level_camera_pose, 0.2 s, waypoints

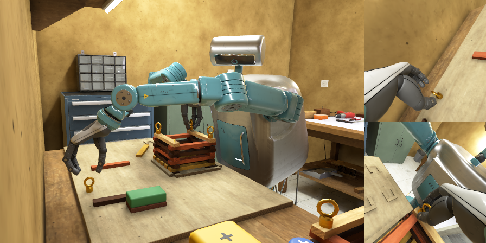R 35 197 1012, 0 100 4, 71 -3 70, 8, tips 16 36 124, 22 60 125, 4 58 125. L -252 256 692, -1 100 0, 99 1 13, 39, tips 15 -20 124, 21 -74 125, 4 -74 125. Base. Camera 338, 0 18 98, 100 -1 0
R509549503500600504571497570008t500500500i500500500m500500500 L437564423499600500599501513039t500500500i500500500m500500500 B500500500

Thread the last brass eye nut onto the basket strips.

R509549503500600504571497570000t501512496i499491497m500496498 L437569423500600500599500513040
